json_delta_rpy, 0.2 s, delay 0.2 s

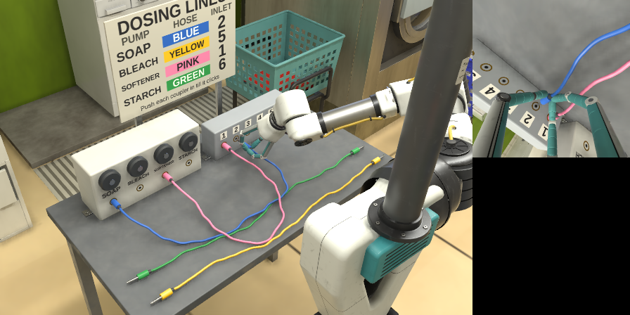R 670 -271 51, 57 3 -82, -23 97 -12, 7, tips 0 -15 198, 1 6 196, -7 7 198. Base. Camera -304 490 1024, 63 -46 -63, -59 -81 0

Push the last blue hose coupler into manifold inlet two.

{"arm": {"position": {"x": 11.8, "y": 1.2, "z": 0.3}, "grip": 0.08}}
